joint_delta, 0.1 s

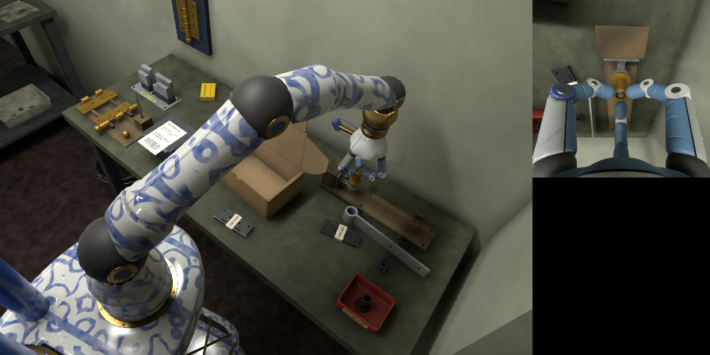R joints 36 48 6 67 -5 65 13, 551 -322 96, 1 -1 -100, 73 -68 1, 19, tips 0 -18 132, 15 8 132, -15 8 132. Torso joints 511. Base. Camera -105 -333 810, 58 24 -78, 42 -91 4

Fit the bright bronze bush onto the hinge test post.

R535477513510493514417508t500495500i505503500m495503500 B500500500
